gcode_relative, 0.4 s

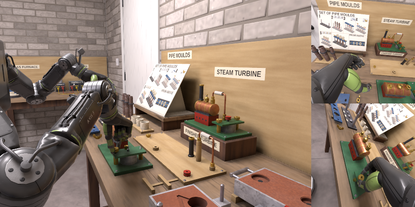R 416 -120 920, 1 0 -100, 70 72 0, 8, tips 15 30 124, 15 62 126, 7 44 64, -9 41 57, -22 41 52. L 457 189 1058, 23 -60 -77, -93 -36 0, 62, tips 15 -8 124, 21 -85 125, 4 -86 126, -13 -86 122, -28 -88 109. Camera 252 -819 1196, 40 90 -18, 91 -41 -1

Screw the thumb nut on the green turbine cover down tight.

T1 G91 G1 X0.0 Y0.0 Z0.0 A0.0 B0.0 C0.0 S7.7
T1 M100 (thumb) -13.7 0.5 0.5
T1 M100 (index) 12.2 -0.3 0.5
T1 M100 (middle) 0.0 -0.1 2.1
T1 M100 (ring) 0.1 0.0 3.0
T1 M100 (little) 0.5 -0.1 1.0
